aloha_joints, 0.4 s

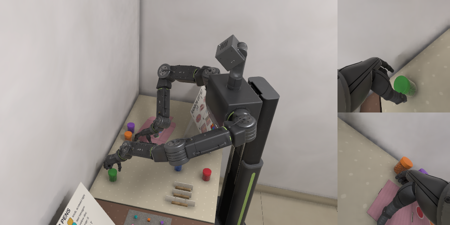R joints 69 54 -123 115 11 -70 132, 419 -261 8, 6 7 -100, 84 -54 1, 81, tips 13 -17 99, 18 96 100, 3 95 102, -10 95 99, -23 89 85. L joints 79 9 -114 64 54 -34 58, 628 -20 82, 3 -1 -100, -91 41 -3, 43, tips 13 -1 105, 13 -77 105, 6 -37 62, -8 -34 55, -18 -33 50. Torso joints 778. Base. Camera 697 1204 1335, -22 -78 -59, -97 23 6
[1.385, 0.165, -1.986, 1.118, 0.947, -0.589, 1.017, 0.54, 0.013, -0.001, 0.105, 0.013, -0.077, 0.105, 0.006, -0.037, 0.062, -0.008, -0.034, 0.055, -0.018, -0.033, 0.050, 1.202, 0.941, -2.150, 2.004, 0.196, -1.219, 2.309, 1.00, 0.013, -0.017, 0.099, 0.018, 0.096, 0.100, 0.003, 0.095, 0.102, -0.010, 0.095, 0.099, -0.023, 0.089, 0.085, 0.778, 0.000, 0.000, 0.000]

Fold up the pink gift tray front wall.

[1.385, 0.166, -1.986, 1.120, 0.945, -0.590, 1.019, 0.54, 0.013, -0.001, 0.105, 0.013, -0.078, 0.105, 0.006, -0.037, 0.062, -0.008, -0.034, 0.055, -0.017, -0.033, 0.050, 1.212, 0.949, -2.151, 2.013, 0.218, -1.196, 2.279, 1.00, 0.013, -0.017, 0.099, 0.018, 0.095, 0.101, 0.003, 0.097, 0.101, -0.010, 0.096, 0.099, -0.024, 0.094, 0.082, 0.778, 0.000, 0.000, 0.000]
